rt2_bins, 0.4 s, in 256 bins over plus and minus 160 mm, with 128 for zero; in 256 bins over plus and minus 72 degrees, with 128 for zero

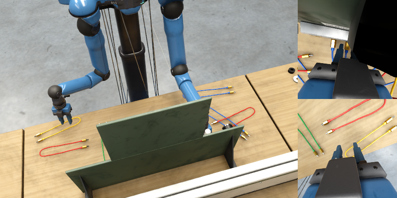R 299 -485 129, 24 -5 -97, -26 -96 -2, 37. L 623 235 75, 36 0 -93, 1 -100 0, 26. Base. Camera 1206 -140 1473, -57 10 -82, 24 97 -6

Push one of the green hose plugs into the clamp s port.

0 132 156 117 137 136 71 153 84 132 166 128 129 128 153 128 128 128
